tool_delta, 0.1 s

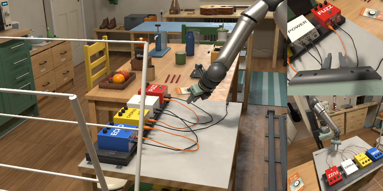R 194 612 1506, -38 75 54, 83 1 56, 23. Base. Camera 712, -1 36 93, 100 4 0

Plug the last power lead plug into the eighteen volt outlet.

R504562503487499514500
